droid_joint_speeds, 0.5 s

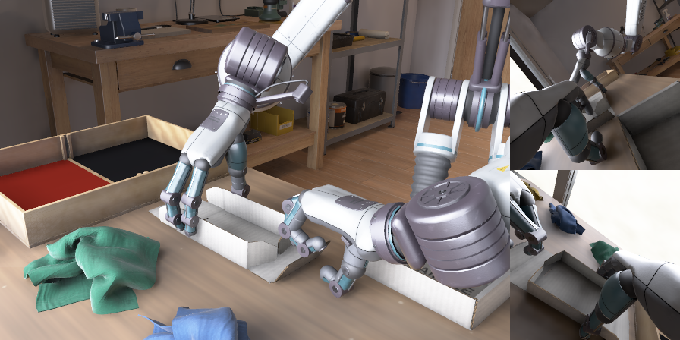R joints 22 38 -6 121 16 -82 41, 601 -372 33, 0 -1 -100, 94 -33 0, 99, tips 19 -5 154, 29 115 155, 5 114 155. L joints 95 13 -107 62 -18 54 75, 666 -196 23, -19 -44 -88, 35 80 -48, 26, tips 25 -25 134, 25 -89 135, 8 -54 93. Torso joints 483. Camera 1245 -22 401, -85 -37 -38, -40 92 0

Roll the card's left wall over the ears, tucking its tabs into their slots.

[0.00, 0.00, 0.00, 0.00, 0.00, 0.00, 0.00, 0.29, 0.000, 0.000, 0.000, 0.000, 0.000, 0.000, 0.000, 0.000, 0.000, -0.01, -0.01, 0.00, -0.01, 0.00, 0.01, -0.01, 0.88, 0.000, -0.009, 0.000, 0.003, 0.012, 0.000, 0.000, 0.000, 0.000, 0.000]
